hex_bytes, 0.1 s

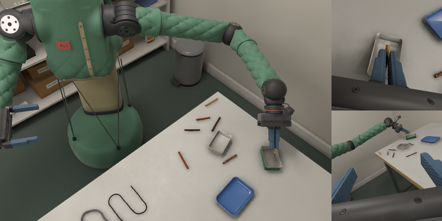R -409 690 516, 96 7 25, 24 10 -96, 110. L 412 882 556, 1 66 -75, -100 0 -2, 6. Camera 949, 0 77 63, 100 0 0

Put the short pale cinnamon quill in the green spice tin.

8008007FF800800800000801801801800800800F03
